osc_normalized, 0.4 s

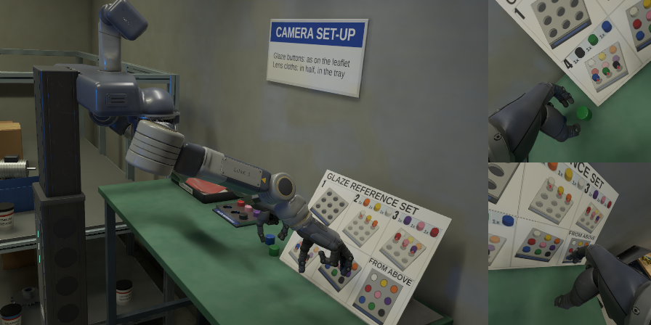R 379 -563 107, 8 0 -100, 82 -57 7, 83, tips 14 -2 124, 23 95 126, 6 95 126, -10 40 66, -22 39 59. L 443 -262 53, 7 -3 -100, -98 18 -7, 44, tips 15 -17 124, 24 -76 126, 6 -76 125, -10 -40 66, -21 -39 59. Base. Camera -327 -1313 627, 51 82 -26, 86 -51 6

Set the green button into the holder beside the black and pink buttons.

[0.000, 0.000, 0.000, 0.000, 0.000, 0.000, -0.71, 0.000, 0.000, 0.000, 0.000, 0.000, 0.000, 0.000, 0.000, 0.000, 0.000, 0.000, 0.000, 0.000, 0.000, 0.000, -0.013, -0.079, -0.156, -0.004, 0.003, 0.010, 0.10, 0.000, 0.000, 0.000, 0.000, 0.000, 0.000, 0.000, 0.000, 0.000, 0.000, 0.000, 0.000, 0.000, 0.000, 0.000, 0.000, 0.000, 0.000]
